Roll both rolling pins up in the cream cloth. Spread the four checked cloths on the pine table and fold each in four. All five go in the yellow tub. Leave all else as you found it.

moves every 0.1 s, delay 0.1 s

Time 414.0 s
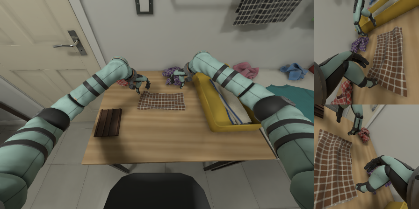C553 R527616369501600495431504573046t512510604i518569605m504569605e586574296 L480617359500600495429496430046t512490604i518431605m503431605e413585294 E500546

R488501499502487501500 L513499492503514500500
R488501499502487500500t500499500 L514499492502514500500t500501500
R488501499501487500500 L514500493501514500500
R487502499501487500500 L514501493500515500500
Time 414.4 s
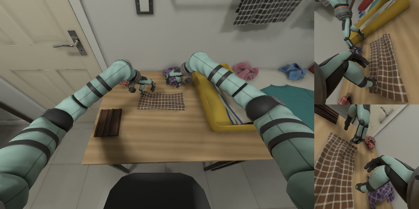C553 R520617369500600499416501555047t512510604i518569605m503569605e581576297 L486617355500600500414499450047t512491604i518431605m503431605e415586294 E500546

R485504498501486500500 L516503493500516500500
R484506498500485500500 L517506494500517500500
R483509498500484500500 L518509494500518500500
R483511498500483500500 L518512494500518500500
